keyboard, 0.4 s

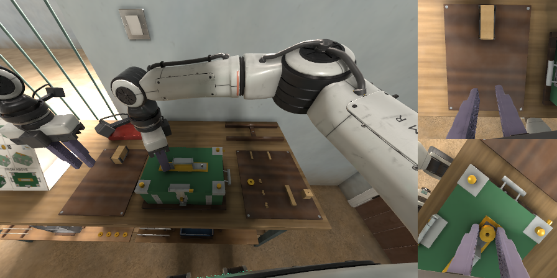R -146 383 263, 0 100 1, -47 -1 88, 29. L -391 365 250, 0 100 -1, 99 0 15, 28. Base. Head -6 46. Camera 1317, 0 72 70, 100 0 0

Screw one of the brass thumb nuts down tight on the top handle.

R> q48
